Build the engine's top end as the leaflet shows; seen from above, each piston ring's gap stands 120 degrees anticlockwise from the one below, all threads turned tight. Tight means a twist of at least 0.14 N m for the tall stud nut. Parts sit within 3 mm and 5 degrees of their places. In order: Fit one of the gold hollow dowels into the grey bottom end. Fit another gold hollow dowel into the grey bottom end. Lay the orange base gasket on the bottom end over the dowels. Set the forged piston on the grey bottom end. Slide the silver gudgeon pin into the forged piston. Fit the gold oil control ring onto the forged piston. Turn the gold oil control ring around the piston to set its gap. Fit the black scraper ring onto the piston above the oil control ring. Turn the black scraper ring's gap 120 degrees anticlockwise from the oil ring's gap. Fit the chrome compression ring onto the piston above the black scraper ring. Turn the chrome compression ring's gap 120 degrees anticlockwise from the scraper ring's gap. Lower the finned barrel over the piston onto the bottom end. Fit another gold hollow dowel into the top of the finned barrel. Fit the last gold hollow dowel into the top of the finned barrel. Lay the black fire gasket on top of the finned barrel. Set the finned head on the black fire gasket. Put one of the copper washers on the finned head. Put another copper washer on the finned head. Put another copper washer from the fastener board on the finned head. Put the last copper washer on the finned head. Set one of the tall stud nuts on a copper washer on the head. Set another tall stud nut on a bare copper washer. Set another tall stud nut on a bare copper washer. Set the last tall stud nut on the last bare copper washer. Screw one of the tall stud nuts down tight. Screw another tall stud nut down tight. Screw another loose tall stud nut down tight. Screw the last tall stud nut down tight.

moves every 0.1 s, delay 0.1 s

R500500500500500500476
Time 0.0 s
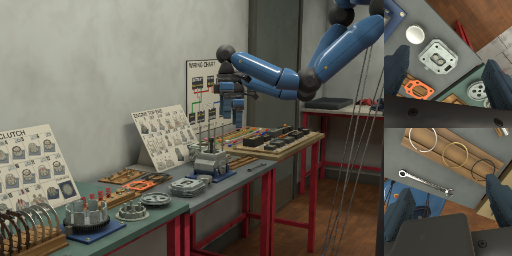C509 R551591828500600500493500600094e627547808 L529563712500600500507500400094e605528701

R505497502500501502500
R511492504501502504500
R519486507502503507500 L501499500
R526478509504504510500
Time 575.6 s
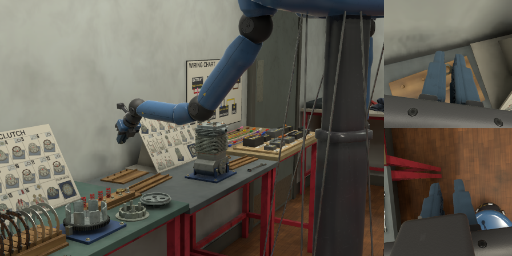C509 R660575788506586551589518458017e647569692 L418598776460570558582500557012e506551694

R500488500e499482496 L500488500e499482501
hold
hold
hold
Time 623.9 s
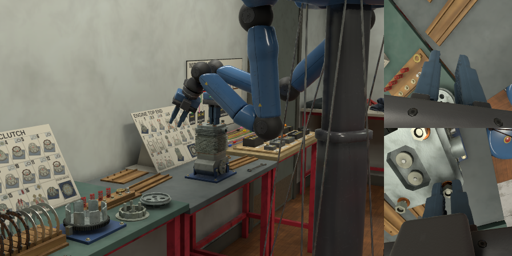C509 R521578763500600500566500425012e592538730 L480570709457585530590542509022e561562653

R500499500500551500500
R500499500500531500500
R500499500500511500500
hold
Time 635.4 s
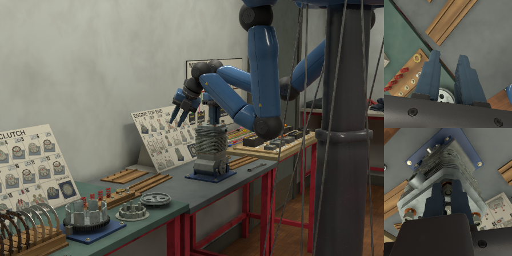C509 R521578763500600499415500448012e592538730 L480570709457585530590542509022e561562653

R500499500500536500500
R500499499500552500500
R500499499500556500500
R500499499500556500500
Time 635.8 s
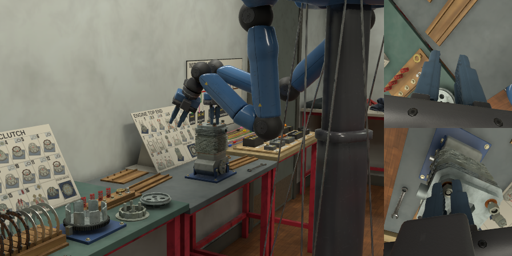C509 R521578763500600500400500504012e592538730 L480570709457585530590542509022e561562653

R500499499500556499500
R500499500500557499500
R500499500500557500500
R500499500500557500500
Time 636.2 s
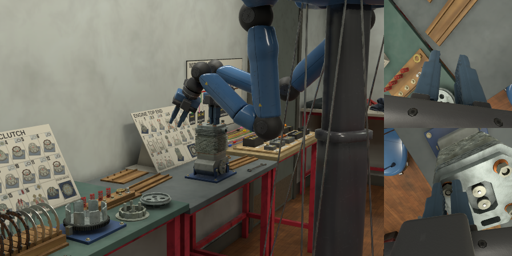C509 R521578763500600500438500579012e592538730 L480570709457585530590542509022e561562653

R500499499500557500500
R500499499500557500500
R500499499500557500500
R500499499500557500500
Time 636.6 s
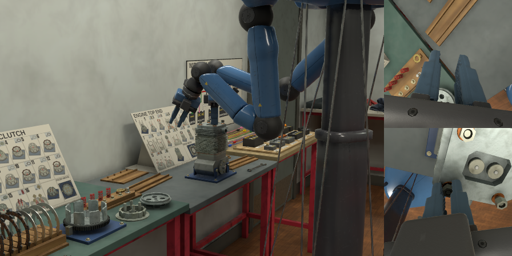C509 R521578763500600500521500598012e592538730 L480570709457585530590542509022e561562653

R500499500500556500500
R500499500500556500500
R500499500500557500500
R500499499500557500500
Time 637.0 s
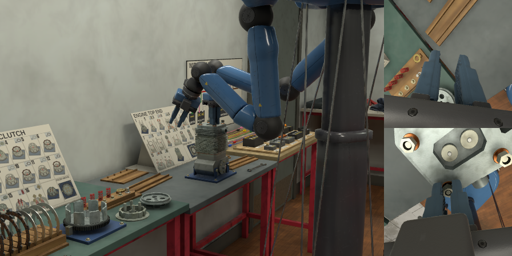C509 R521578763500600500588500547012e592538730 L480570709457585530590542509022e561562653

R500499499500557500500
R500499499500557500500
R500499499500556500500
R500499499500556500500
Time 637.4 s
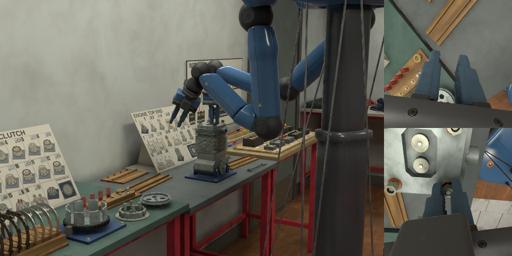C509 R521578763500600500593500462012e592538730 L480570709457585530590542509022e561562653

R500499500500557500500
R500499500500557500500
R500499500500557500500
R500499499500544500500
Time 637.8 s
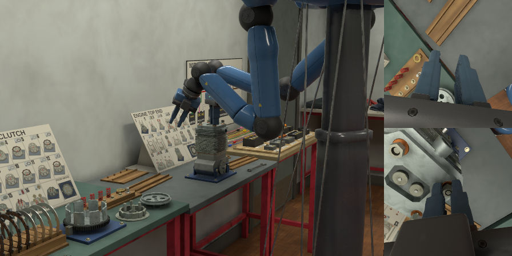C509 R521578763500600500531500405012e592538730 L480570709457585530590542509022e561562653

R500498499500520500500
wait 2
R500498499500500500500
hold
R500498500500500500510
R500498500500500500509
hold
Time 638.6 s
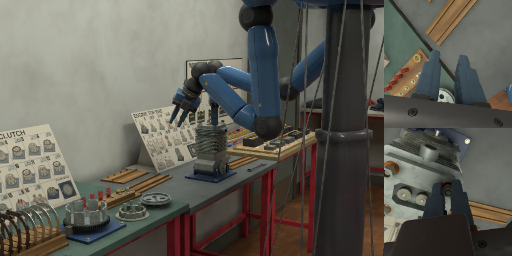C509 R521578763500600500503500400012e592538730 L480570709457585530590542509022e561562653

hold
hold
hold
R501501499500487500500
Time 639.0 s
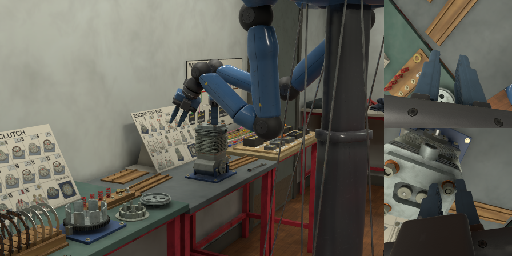C509 R521578763500600500503500400021e591538730 L480570709457585530590542509022e561562653

R500501499500464500500
R500501500500449500500
R500500500500444500500
R501500500500443500500
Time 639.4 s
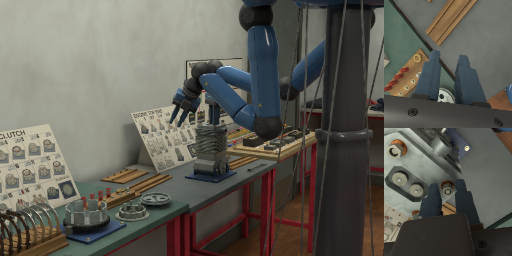C509 R521578763500600500547500412021e591538730 L480570709457585530590542509022e561562653

R500500500500443500500
R500500500500443500500
R500500500500443500500
R501500500500443500500
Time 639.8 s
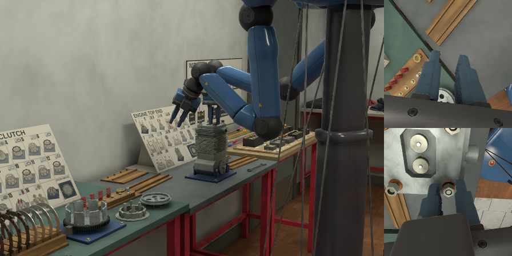C509 R521578763500600500598500480021e591538730 L480570709457585530590542509022e561562653

R501500500500443500500
R500499500500444500500
R500499500500444500500
R500500500500443500500
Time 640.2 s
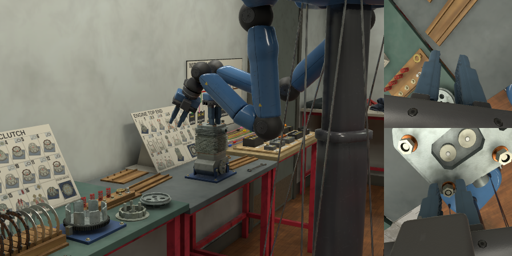C509 R521578763500600500578500562021e592538730 L480570709457585530590542509022e561562653

R500500500500443500500
R500500500500443500500
R500499499500443500500
R500499499500444500500
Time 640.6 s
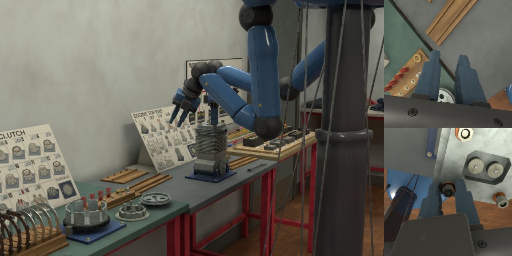C509 R521578763500600500502500600021e592538730 L480570709457585530590542509022e561562653

R500500500500444500500
R500500500500443500500
R500500500500443500500
R500500500500443500500
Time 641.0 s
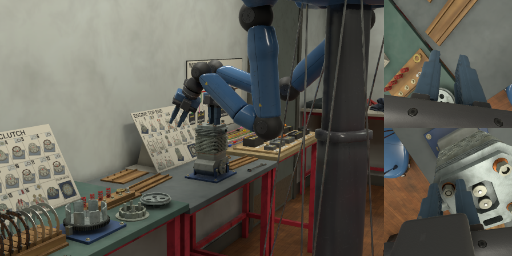C509 R521578763500600500425500566021e592538730 L480570709457585530590542509022e561562653

R500499500500443501500
R501499500500443501500
R501500500500443500500
R500500500500456500479
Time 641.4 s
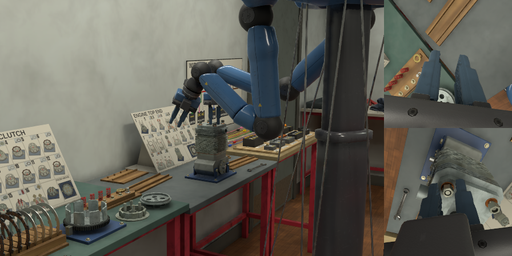C509 R521578763500600499401499485021e592538730 L480570709457585530590542509022e561562653

R500500500500480500500
R500500500
hold
hold
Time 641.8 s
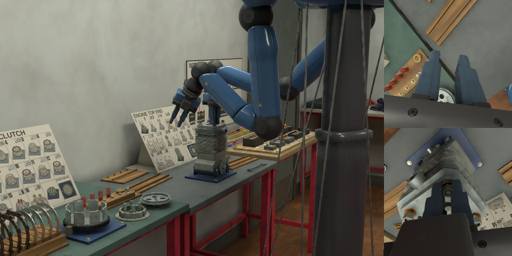C509 R521578763500600499415500448012e592538731 L480570709457585530590542509022e561562653

hold
R500500500500513500500
R500500500500536500500
R500500500500551500500
R500500500500556500500
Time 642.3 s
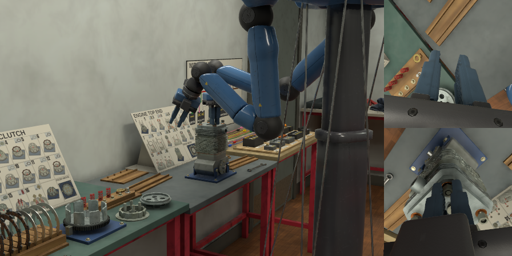C509 R521578763500600499404500472012e592538730 L480570709457585530590542509022e561562653

R500500500500557500500
R500499500500557500500
R500499500500557500500
R500499500500557499500
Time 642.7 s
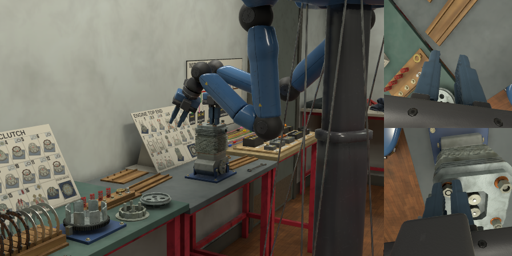C509 R521578763499600500416500555012e592538730 L480570709457585530590542509022e561562653

R500499499500556499500
R500499499500556500500
R500499499500557500500
R500499500500557500500
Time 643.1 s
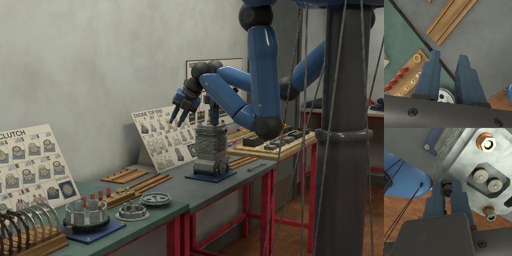C509 R521578763500600500477500597012e592538730 L480570709457585530590542509022e561562653

R500499500500557500500
R500499500500557500500
R500499499500556500500
R500499499500556500500
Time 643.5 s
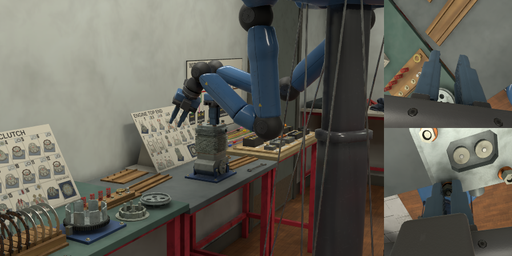C509 R521579763500600500569500573012e592538730 L480570709457585530590542509022e561562653

R500499499500557500500
R500499499500557500500
R500499499500556500500
R500499499500557500500
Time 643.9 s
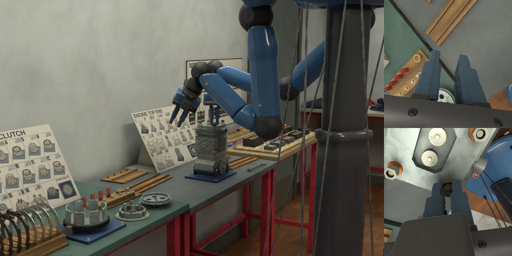C509 R521579763500600500600500494012e592538730 L480570709457585530590542509022e561562653

R500499499500557500500
R500499499500557500500
R500499499500557500500
R500499499500556500500
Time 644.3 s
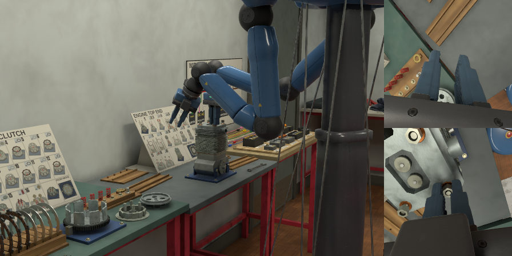C509 R521579763500600500560500420012e592538730 L480570709457585530590542509022e561562653

R500499499500543500500
R500499499500521500500
hold
hold
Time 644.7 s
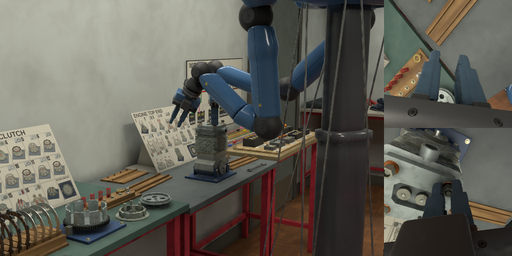C509 R521579763500600500503500400012e592538730 L480570709457585530590542509022e561562653

R500499499500500500510
R500499499500500500509
hold
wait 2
R500499500
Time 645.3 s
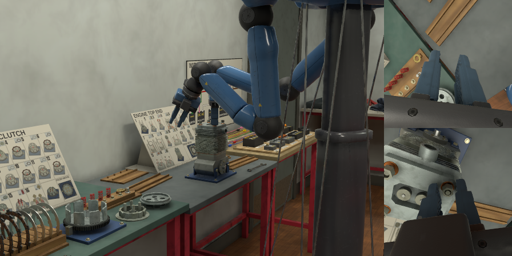C509 R521578763500600500502500400021e592538730 L480570709457585530590542509022e561562653

R500499501500496500500
R500500501500475500500
R501501500500454500500
R501501500500445500500
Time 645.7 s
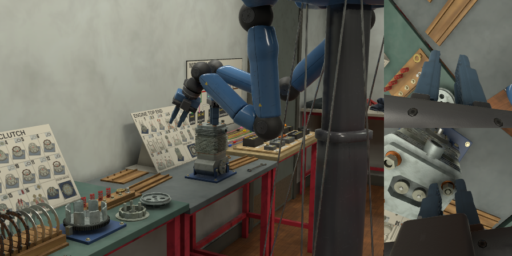C509 R521578763500600500528500404021e591538730 L480570709457585530590542509022e561562653

R500500500500444500500
R500500500500444500500
R500500499500443500500
R500500500500443500500
